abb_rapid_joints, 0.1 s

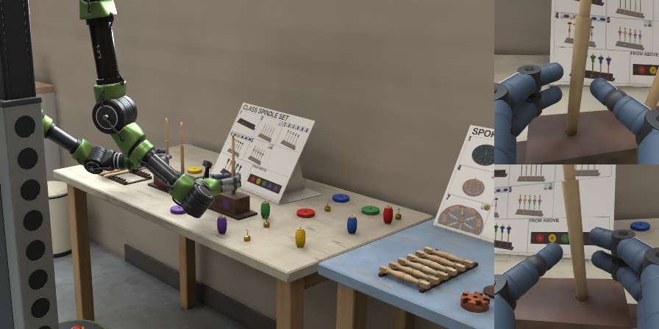R joints 64 -1 54 80 -105 -39, 424 -389 117, 100 6 3, 6 -100 0, 24, tips 0 -21 145, 12 19 147, -12 20 147. L joints -34 -12 66 145 -43 -63, 449 -29 118, 96 -29 1, -29 -96 -1, 24, tips 0 21 146, 12 -20 147, -12 -20 147. Torso joints 741. Base. Camera -1058 -1914 740, 69 68 -26, 70 -71 0
T_ROB_R: MoveAbsJ [63.7,-0.8,53.7,80.4,-104.6,-39.0], vmax, fine, tool0;
T_ROB_R: g_MoveTo 23.7;
T_ROB_R: Set_thumb [0.0,-20.9,145.2];
T_ROB_R: Set_index [11.5,19.3,147.0];
T_ROB_R: Set_middle [-11.5,20.3,147.1];
T_ROB_L: MoveAbsJ [-33.8,-12.3,65.9,144.7,-42.6,-63.1], vmax, fine, tool0;
T_ROB_L: g_MoveTo 23.5;
T_ROB_L: Set_thumb [0.0,20.7,145.7];
T_ROB_L: Set_index [11.5,-19.9,147.1];
T_ROB_L: Set_middle [-11.5,-20.0,147.1];
Set_torso [741.0];
Set_base [0.0,0.0,0.0];

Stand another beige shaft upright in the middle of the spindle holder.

T_ROB_R: g_MoveTo 26.0;
T_ROB_R: Set_thumb [0.0,-22.0,145.1];
T_ROB_R: Set_index [11.5,20.4,147.0];
T_ROB_R: Set_middle [-11.5,21.8,147.1];
T_ROB_L: g_MoveTo 26.1;
T_ROB_L: Set_thumb [0.0,21.7,145.6];
T_ROB_L: Set_index [11.5,-21.4,147.1];
T_ROB_L: Set_middle [-11.5,-21.5,147.1];
Set_base [0.0,0.1,0.0];
